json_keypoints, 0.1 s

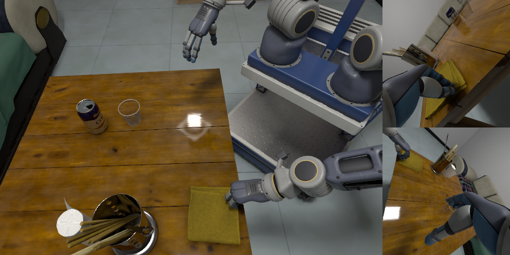R 502 -248 798, 0 0 -100, 100 0 0, 81, tips 13 -10 103, 18 89 104, 3 90 105, -11 90 102. L 718 53 589, 14 -16 -98, -68 71 -21, 0, tips 11 -34 105, 16 -42 105, 4 -42 106, -11 -38 102. Camera 940 115 1217, -41 -40 -82, -67 74 -2
{"right": {"points": [502.3, -247.6, 918.5, 451.6, -247.7, 798.6, 552.2, -247.7, 798.3], "thumb": [12.5, -10.3, 103.3], "index": [17.8, 89.0, 104.3], "middle": [3.3, 89.6, 105.3], "ring": [-10.6, 89.9, 102.2]}, "left": {"points": [700.5, 72.3, 705.8, 711.1, 60.5, 586.5, 724.6, 46.4, 590.7], "thumb": [11.0, -33.9, 105.0], "index": [16.3, -41.9, 105.3], "middle": [3.7, -42.0, 105.5], "ring": [-10.7, -38.3, 101.9]}}

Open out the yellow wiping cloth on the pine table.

{"right": {"points": [502.3, -247.7, 918.5, 451.8, -247.7, 798.6, 552.4, -247.7, 798.4]}, "left": {"points": [705.3, 71.7, 724.8, 715.8, 59.9, 605.4, 729.3, 45.8, 609.7], "thumb": [14.3, -50.7, 98.8], "index": [16.3, -31.8, 101.6], "middle": [4.0, -36.5, 102.7], "ring": [-10.6, -38.6, 102.6]}}
